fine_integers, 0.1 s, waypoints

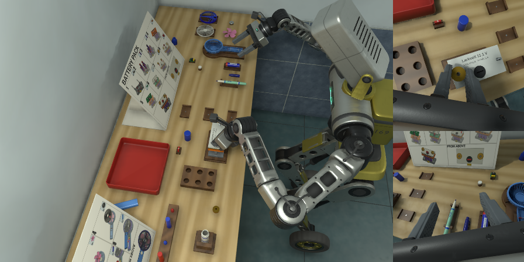R 458 -300 171, 76 31 -57, 38 -93 0, 72. L 485 149 124, 42 -25 -87, -50 -86 1, 23. Base. Camera 428 859 1224, 10 -55 -83, -99 -17 -1
45828,-29999,17118,-25913,-5068,-13500,7186,48550,14926,12433,28089,-7580,7392,2344,0,0,0

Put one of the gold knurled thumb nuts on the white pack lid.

45823,-29900,17110,-25909,-5069,-13503,7186,48530,14832,11294,28090,-7471,7563,1372,12,5,0
